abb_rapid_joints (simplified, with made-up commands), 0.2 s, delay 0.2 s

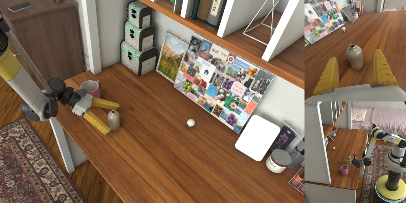R joints -33 61 163 -63 85 88, 614 106 47, 55 -70 -45, -78 -62 0, 111. Torso joints 67. Camera 248 -431 807, 52 48 -70, 73 -68 8
MoveAbsJ [-33.2,60.9,163.5,-62.9,85.3,87.7], v10, fine, tool0;
g_MoveTo 110.8;
Set_torso [67.5];

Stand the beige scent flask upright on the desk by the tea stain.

MoveAbsJ [-39.4,51.5,157.8,-63.0,90.9,90.6], v300, fine, tool0;
g_MoveTo 110.9;
